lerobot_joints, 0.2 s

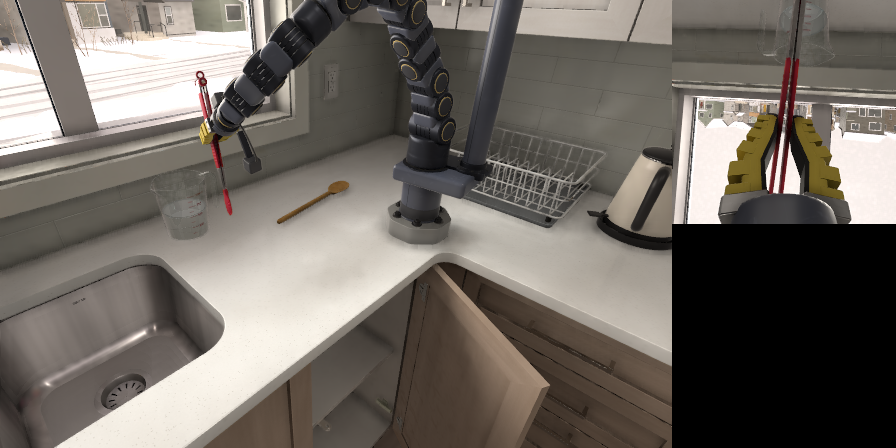R joints 15 13 -4 22 -55 23 -58, 390 -281 1205, -19 -80 -57, 97 -24 2, 6. Camera 829 341 1441, -69 -51 -51, -60 80 2
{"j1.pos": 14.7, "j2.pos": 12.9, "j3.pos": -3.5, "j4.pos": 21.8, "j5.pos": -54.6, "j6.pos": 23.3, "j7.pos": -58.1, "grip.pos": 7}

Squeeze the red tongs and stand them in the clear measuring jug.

{"j1.pos": 19.9, "j2.pos": 13.8, "j3.pos": -6.8, "j4.pos": 21.1, "j5.pos": -59.3, "j6.pos": 23.8, "j7.pos": -57.7, "grip.pos": 8}
